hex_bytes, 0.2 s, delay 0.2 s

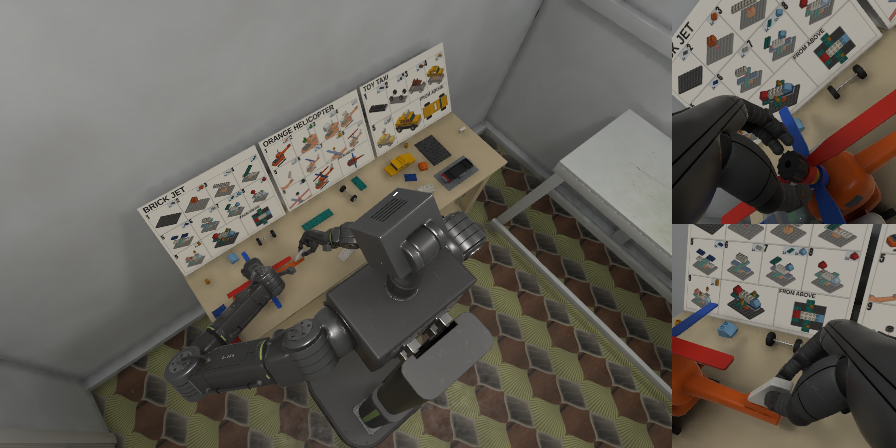R -81 1291 567, -51 77 -39, -61 0 79, 0, tips 13 29 104, 14 46 105, 6 38 52, -9 36 47, -18 35 43. L -209 1256 472, -3 100 2, 62 4 -79, 37, tips 13 -14 104, 20 -64 105, 5 -64 105, -9 -33 55, -18 -33 50. Base. Camera 1404, 2 89 46, 100 -2 0

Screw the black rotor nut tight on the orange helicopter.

800800800800800800FEF800800800800800800800800800800800800800800800800800800800800800ADA8017EA80080082A800800824800800800800800800800800800800
